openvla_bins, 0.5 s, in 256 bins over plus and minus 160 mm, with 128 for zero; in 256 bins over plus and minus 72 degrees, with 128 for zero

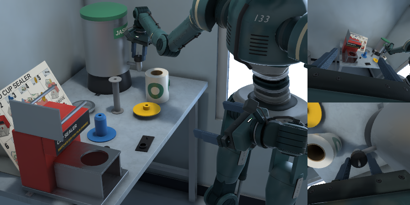R -69 -212 2358, -8 86 51, -85 -32 41, 43. L 143 40 1223, -72 -18 67, 64 -54 55, 110. Base. Camera 1114, -3 -88 -48

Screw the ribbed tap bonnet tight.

128 128 128 128 128 128 134 128 128 128 128 128 128 255 128 128 128
